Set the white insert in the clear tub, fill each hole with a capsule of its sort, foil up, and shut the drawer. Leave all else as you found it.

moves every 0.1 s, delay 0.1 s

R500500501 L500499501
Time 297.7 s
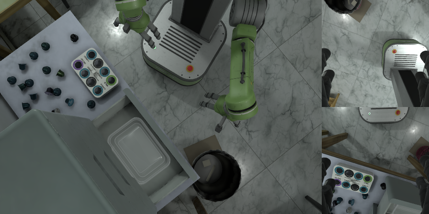C585 R475738333500600500585500448126t518426647i518574647m482574647r482426647e480703405 L551758265500600500415500552126t518574647i518426647m482426647r482574647e562714339

R497503500500497503500 L501498500499504500500
R493508499501491507500 L502496498498510499500
R489512498502485510500 L503494495497517498500
R485515497502481513500e498513499 L504493494496522497500e500501499
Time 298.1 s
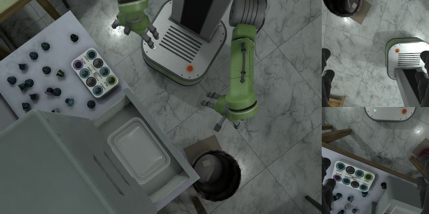C585 R472741333493600501590507456126t518426647i518574647m482574647r482426647e480704405 L551757264501600498421502561126t518574647i518426647m482426647r482574647e562714339

R482517495502478517500 L504491493496526497500
R481517493503476519500 L504490493496529497500
R481516492504475519500 L504489493495530496500
R481516492504475519500 L504490493495530496500
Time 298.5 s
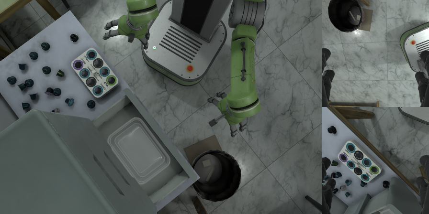C585 R464748330468595499594532489126t518426647i518574647m482574647r482426647e479710404 L553753260503600491452510587126t518574647i518426647m482426647r482574647e562715338

R483514491504475519500 L504490492495529496500
R483513490504475519500 L504490493495529496500
R484512489504476519500 L503489494495529496500
R485511489504476520500 L502490494495529496500
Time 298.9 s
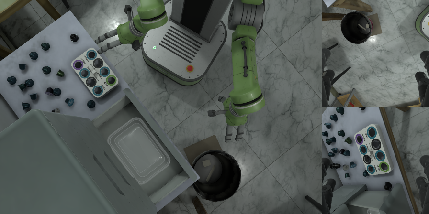C585 R455754325445582488578556526126t518426647i518574647m482574647r482426647e478715407 L555749257503598481496519598126t518574647i518426647m482426647r482574647e562718338

R486511489505476520500 L502491494495529496500
R488511488505476519500 L503490495495530496500
R489510488505475519500 L503491496494530496500
R490509489506475520500e496501515 L502491497494530496500
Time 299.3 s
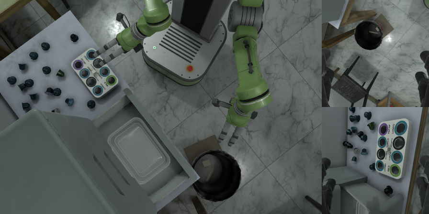C585 R449759318430565470544572554126t518426647i518574647m482574647r482426647e476719411 L556745254499596473541525588126t518574647i518426647m482426647r482574647e563721337

R492509489506476520500 L502492501494529495500
R493509489505477520500 L502493504494529495500
R495509489505477520500 L502493505494529495500
R496508490506476520500 L502493505494529495500
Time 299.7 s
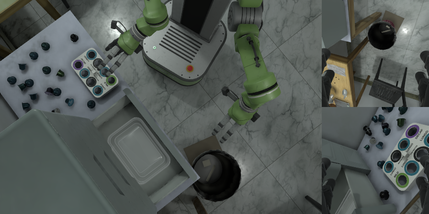C585 R445762312427547449499573569126t518426647i518574647m482574647r482426647e475720417 L556741254492594466576528559126t518574647i518426647m482426647r482574647e563724339

R498507491506476521500 L502495506493530496500
R501507491506477521500 L502496507493529496500
R504506492507477520500 L501497507493529495500
R505504493507477521500 L501498507493529495500
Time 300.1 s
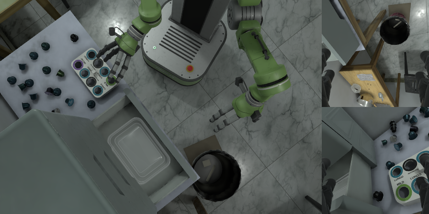C585 R446765306437531429453558567126t518426647i518574647m482574647r482426647e476721423 L557739256482591462595525516126t518574647i518426647m482426647r482574647e564726342

R508503495507477521500 L501499507493529495500
R510501496507477520500 L500500507492529495500
R512499497508478520500 L500501508491528495500
R515498497508478521500 L500502508491528495500
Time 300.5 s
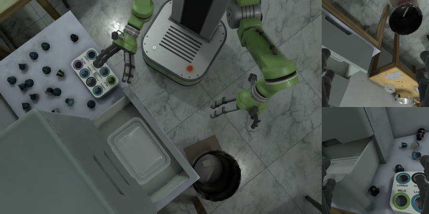C585 R450766303456522413418530549126t518426647i518574647m482574647r482426647e480721428 L557739259472588462594517471126t518574647i518426647m482426647r482574647e564728344

R516497495508478521500 L499502508492528495500
R516498494510478521500 L499503508492526495500
R515497494510479521500 L499504507493521496500
R514496494510479520500 L499504505495517497500
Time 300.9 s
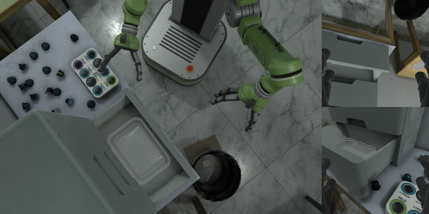C585 R457765301476524406403499524126t518426647i518574647m482574647r482426647e486722431 L556740262464586463578506438126t518574647i518426647m482426647r482574647e563729347

R513495493510479520500 L500502503497511498500
R514494494510478521500 L500501502
R514493495510478521500
R512493496510478520500
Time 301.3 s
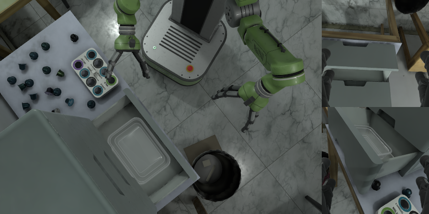C585 R464764299498534406406467490126t518426647i518574647m482574647r482426647e490724428 L556741264461585465566500425126t518574647i518426647m482426647r482574647e563730347

R509492497511478520500
R506491498511478521500
R502491502512479521500
R498490506512479520500
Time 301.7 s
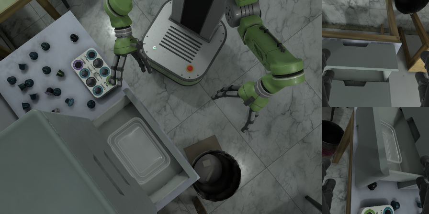C585 R468761298514550414430444456126t518426647i518574647m482574647r482426647e490724422 L556741264461585465566500425126t518574647i518426647m482426647r482574647e563730347

R495489511511479520500
R493488517511479521500
R491488523511479521500
R491488527512479521500
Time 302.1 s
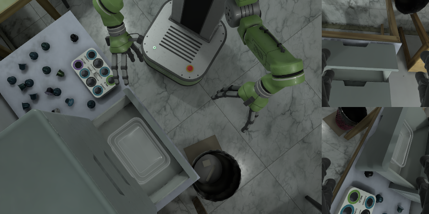C585 R466757303519569430469437429126t518426647i518574647m482574647r482426647e488723415 L556741264461585465566500425126t518574647i518426647m482426647r482574647e563730347

R491487529512479521500
R490487529511480520500
R489487529511480520500
R489485530512479521500
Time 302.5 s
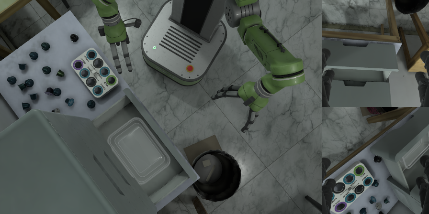C585 R461751317512586450518448416126t518426647i518574647m482574647r482426647e488720413 L556741264461585465566500425126t518574647i518426647m482426647r482574647e563730347

R488485530512479521500
R487484530512479520500
R487484530512479520500
R487484528511481519500
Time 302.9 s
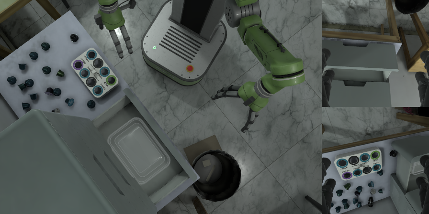C585 R454744331496594467557475422126t518426647i518574647m482574647r482426647e488717414 L556741264461585465566500425126t518574647i518426647m482426647r482574647e563730347

R490486523510484515500
R492489517508488511500
R495493510505493507500
R499498504502497503500
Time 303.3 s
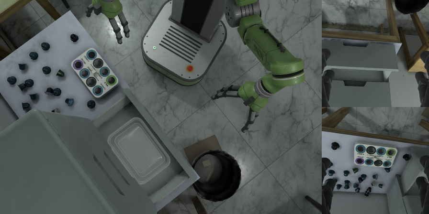C585 R449738340482595476576498435126t518426647i518574647m482574647r482426647e488715416 L556741264461585465566500425126t518574647i518426647m482426647r482574647e563730347

hold
hold
hold
R500503501 L500502500
R500510501e500509500 L500509500e500509500
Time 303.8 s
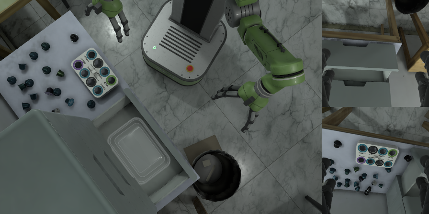C585 R449738340481595477577500436126t518426647i518574647m482574647r482426647e488715417 L556741264461585465566500425126t518574647i518426647m482426647r482574647e563730347

R500517500e500517500 L500517501e500517500
R500522500e500521500 L500522501e500521501
R500521501e500521500 L500521500e500521500
R500517501e499519499 L500517500e500520498
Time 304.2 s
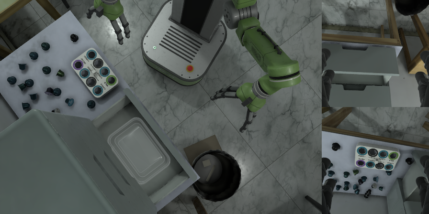C585 R449744340481595477577500436126t518426647i518574647m482574647r482426647e488721417 L556747264461585465566500425126t518574647i518426647m482426647r482574647e563736348

R500509500e499511498 L500509501e500512498
hold
hold
hold
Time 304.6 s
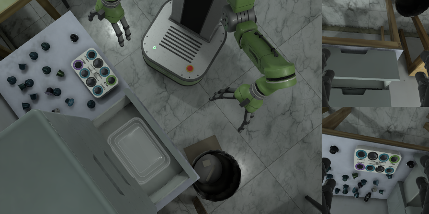C585 R449750340481595477577500436126t518426647i518574647m482574647r482426647e488726417 L556753264461585465566500425126t518574647i518426647m482426647r482574647e563742347

hold
B501501498
B506507490
B515518477
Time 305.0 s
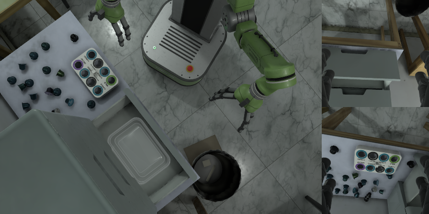C585 R449750340481595477576500435126t518426647i518574647m482574647r482426647e488726417 L555752263461585465566500425126t518574647i518426647m482426647r482574647e563742347

R501500498 L500501497 B525528463
B533536453
B538541446
R500500496501500500500 B541544442
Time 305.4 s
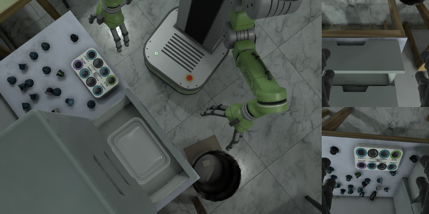C585 R448750334478595479568499427126t518426647i518574647m482574647r482426647e495726407 L545752245457585470557500418126t518574647i518426647m482426647r482574647e563742329

R499500500 B540543442
B537539446
B531532454
B523524466
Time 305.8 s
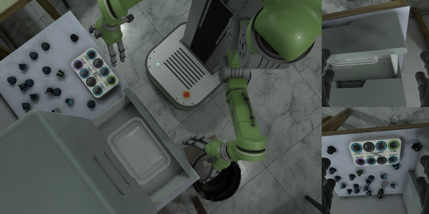C585 R446750324475596484556500417126t518426647i518574647m482574647r482426647e505726388 L528753221453585478543500410126t518574647i518426647m482426647r482574647e558742300

B513515480
hold
hold
hold
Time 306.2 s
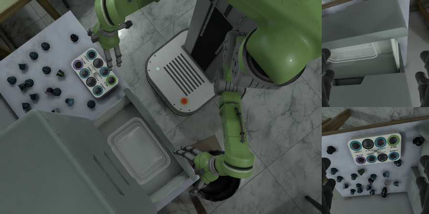C585 R444750321475596485550500413126t518426647i518574647m482574647r482426647e508726381 L519753213452585481537500407126t518574647i518426647m482426647r482574647e554742289

hold
hold
hold
L500501498
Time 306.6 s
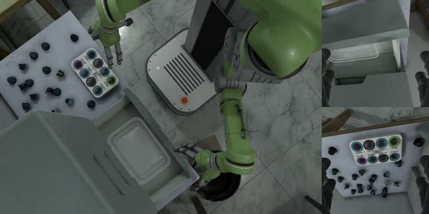C585 R445750322475596485550500414126t518426647i518574647m482574647r482426647e507726381 L519752214452585481537500407126t518574647i518426647m482426647r482574647e554742290

hold
hold
R492509497501499499500t500501500i500499500m500499500r500501500 L501500499500503498500
R482520491502497497500t500507500i500494500m500494500r500507500e485511482 L501501495499506496500
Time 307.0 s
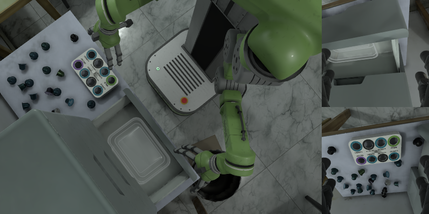C585 R444750322475596485550500414126t518426647i518574647m482574647r482426647e507726381 L519753213452586481536500407126t518574647i518426647m482426647r482574647e554742289

R474530484502496496500t500512500i500488500m500488500r500512500e478516475 L501502490499510494500e498494484
R469536481503495495500t500511500i500489500m500489500r500511500 L502504487499514492500
R466538480504495495500t500508500i500489500m500489500r500511500 L503504487499516491500
R468537481503495495500t500506500i500489500m500489500r500511500 L503504487499516490500
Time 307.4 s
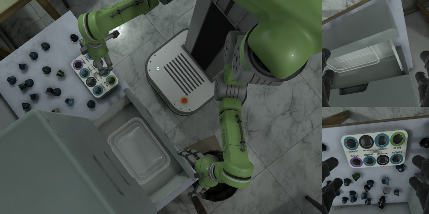C585 R434762316481598488555500417109t518438647i518562647m482562647r482438647e499732370 L520754210457589487522496403126t518574647i518426647m482426647r482574647e554739282

R474530485502495496500t500505500i500489500m500489500r500511500 L504503488498516490500
R481522490501497498500t500505500i500489500m500489500r500511500 L504503488498516491500
R490512495501499499500t500507500i500490500m500490500r500509500 L504503488498516491500
R498503499500499500500t500508500i500496500m500496500r500504500 L504503488498515491500
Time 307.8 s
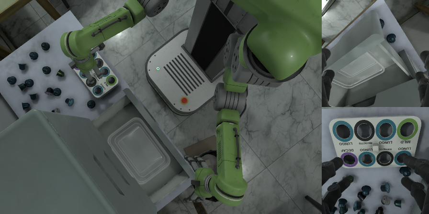C585 R423776308489599491561500420088t518445647i518549647m482549647r482451647e487735361 L522756204468595495496493400126t518574647i518426647m482426647r482574647e552734274

Rt500509500i500497500m500497500r500503500 L504503488498515490500
Rt500498500i500497500m500497500r500503500 L504503488498516490500
Rt500500499i500491499m500491499r500509499 L503503488498516491500
Rt500502500i500499500m500499500r500501500 L503503488498516491500
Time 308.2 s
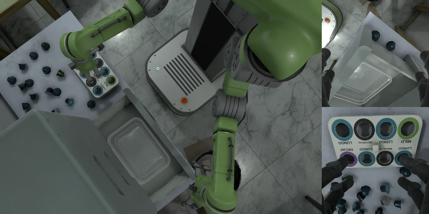C585 R422777308489599491561500421075t518452647i518543647m482543647r482457647e487735360 L524758198483599500468494405126t518574647i518426647m482426647r482574647e550728267

Rt500506500i500502500m500502500r500498500 L503504488498515490500
L503503489498515491500
L503502492499512493500
L502501495499508495500
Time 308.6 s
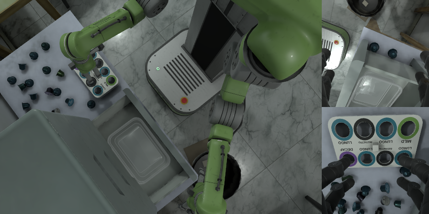C585 R422777308489599491561500421070t518457647i518542647m482542647r482457647e487735360 L525760192497600500446499416126t518574647i518426647m482426647r482574647e547726261

hold
hold
hold
hold
hold
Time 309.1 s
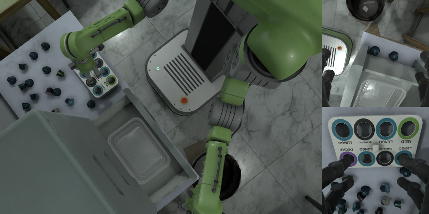C585 R422777308489599491561500421070t518457647i518543647m482543647r482457647e487735360 L526761191500600500443500418126t518574647i518426647m482426647r482574647e546726260

R501499502 L501499501
hold
L501499502
hold
hold
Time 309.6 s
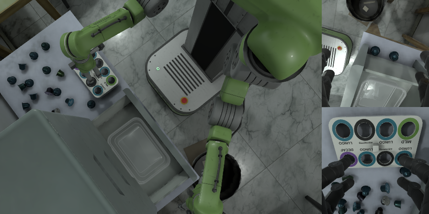C585 R422777308489599491561500421070t518457647i518543647m482543647r482457647e487735361 L526761191500600500443500418126t518574647i518426647m482426647r482574647e546726260

R500504501t500503500i500497500m500497500r500503500 Lt500497500i500503500m500503500r500497500
R499508500t500508500i500492500m500492500r500508500 Lt500492500i500509500m500509500r500491500
R499513500t500512500i500488500m500488500r500512500 Lt500488500i500512500m500512500r500488500
R499518499t500512500i500488500m500488500r500512500 Lt500490500i500511500m500511500r500489500
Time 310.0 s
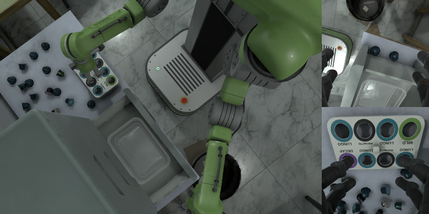C585 R422780308489599491561500421060t518462647i518538647m482538647r482462647e487736361 L526760191500600500443500418119t518568647i518433647m482433647r482567647e546726260

R498520499t500512500i500488500m500488500r500512500 Lt500492500i500511500m500511500r500489500
R498520499t500513500i500487500m500487500r500513500 Lt500494500i500511500m500511500r500489500
R499518500t500513500i500487500m500487500r500513500 Lt500495500i500511500m500511500r500489500
R500515501t500513500i500487500m500487500r500513500 Lt500494500i500511500m500511500r500489500
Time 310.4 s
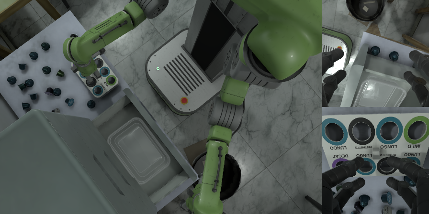C585 R421789307489599491561500421028t518479647i518523647m482523647r482477647e487738361 L526760191500600500443500418094t518557647i518447647m482447647r482553647e546726260

R500513501t500506500i500494500m500494500r500506500 Lt500493500i500511500m500511500r500489500
R500512501t500504500i500494500m500494500r500506500 Lt500492500i500511500m500511500r500489500
R500509501t500504498i500495498m500495498r500505498 Lt500491500i500512500m500512500r500488500
R501506501t500508497i500489496m500490496r500510496 Lt500491500i500512500m500512500r500488500
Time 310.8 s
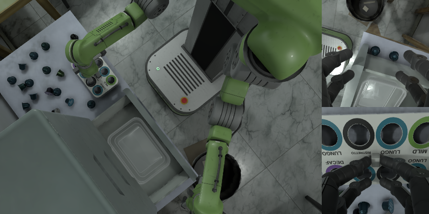C585 R421794307489599491561500421011t518488647i518514647m482513647r482487647e487740361 L526760191500600500443500418071t518548647i518460647m482460647r482540647e546726260

Rt500509496i500488495m500490495r500510495 Lt500491500i500511500m500511500r500489500
Rt500510496i500486494m500491496r500509496 Lt500490500i500506500m500506500r500494500
Rt500510496i500485494m500492497r500508497 Lt500488500i500504500m500504500r500496500
Rt500511496i500484494m500492497r500508497 Lt500498499i500504499m500504499r500496499
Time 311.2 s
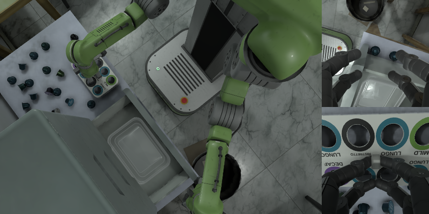C585 R421795307489599491561500421008t518489646i518513646m482506644r482494644e487740361 L526761191500600500443500418048t518535647i518471647m482471647r482529647e546726260

Rt500512495i500483493m500491496r500509496 Lt500494498i500512497m500512497r500488497
Ri500482492m500489495r500511495 Lt500496500i500500499m500500499r500500499
Rt500513495i500481492 Lt500493499i500506498m500506498r500494498
Rt500512495i500482493m500490496r500510496 Lt500498501i500494502m500494502r500506502
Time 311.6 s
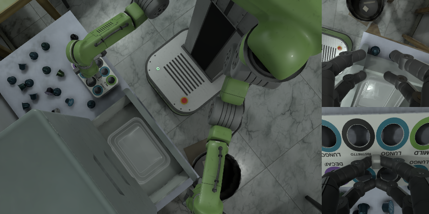C585 R421795307489599491561500421008t518490646i518513646m482506644r482494644e487740361 L526761191500600500443500418035t518528646i518477645m482477645r482523645e546726260

Rt500511495i500483493m500492496r500508496
Rt500509496i500485494m500493497r500507497 Li500495501m500495501r500505501
Rt500508497i500487495m500495498r500505498 Li500498500m500498500r500502500
Rt500507497i500488495m500496498r500504498
Ri500489496m500497498r500503498
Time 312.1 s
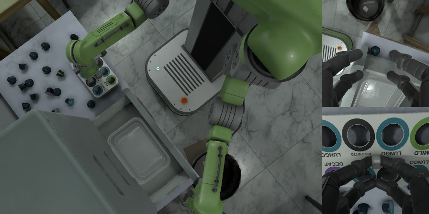C585 R421795307489599491561500421008t518489647i518513647m482506644r482494644e487740361 L526761191500600500443500418038t518527647i518473647m482473647r482527647e546726260

Rt500506497
Rt500507497m500497499r500503499
Rt500509497i500486495m500494498r500506498
R501495501t500512495i500483493m500490496r500510496
R501487501
R500476498t500510495i500484493m500492496r500508496
R500469495t500508497i500487495m500495498r500505498
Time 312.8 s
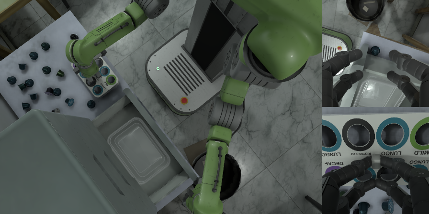C585 R421794307489599491561500421008t518490647i518513647m482506644r482494644e487739361 L526761191500600500443500418038t518527647i518473647m482473647r482527647e546726260

R501461489500501500500t500507497i500488495m500496498r500504498
R501455482i500489496m500497499r500503499
R501451478t500507497i500490496m500497499r500503499
R501452476500501500500m500498499r500502499
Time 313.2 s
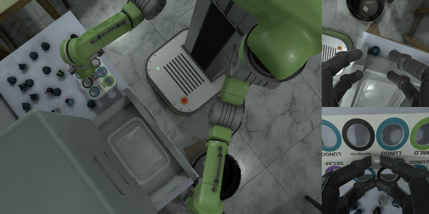C585 R421776302489599491560500420008t518489647i518513647m482506644r482494644e484734357 L526760191500600500443500418038t518527647i518473647m482473647r482527647e546726260

R506459473t500506498
R513468469i500491497m500498499r500502499
R522482464
R529492459 L500501500500501500500
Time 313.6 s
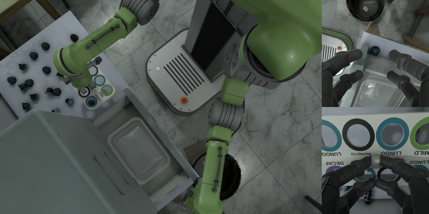C585 R424759290488599492560500420009t518489647i518513647m482507645r482493644e479725349 L526761191500600500443500418038t518527647i518473647m482473647r482527647e546726260

R533498457t500505498i500492497m500499500r500501500e501496478 L494510496501503501500e499500498
R533500457i500493497m500500499 L488521492503505503500
R533500456m500501500r500499500 L481532487504507505500
R533499456t500504498i500494498 L477540484504508506500
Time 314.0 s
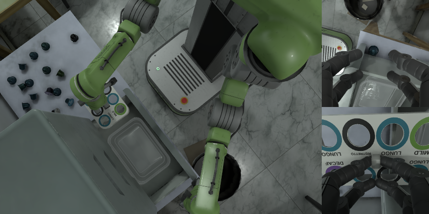C585 R438757271488599492560501420009t518489647i518514647m482507645r482493645e479722340 L523765189498600502439501421038t518527647i518473647m482473647r482527647e545726258

R533499457t500505498i500493498m500499500r500500499 L475542483505509506500
R533500458t500506497i500491497m500497499r500503499 L476541484504509506500
R531503461t500508497i500487495m500494498r500505498 L480533487503507506500
R528506464r500506498 L486524491502505504500
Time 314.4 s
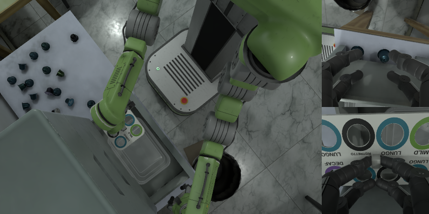C585 R453757251488599492560501420009t518489647i518514647m482507645r482493644e481718327 L513784181491599511429502429038t518527647i518473647m482473647r482527647e542731248

R524511468t500508497i500487495 L492512496500503502500
R520515472i500488495r500504498
R519517473t500507497i500490496m500497499r500503499e502498489 Le500505500
R518516475t500506497i500491496m500498499r500502499
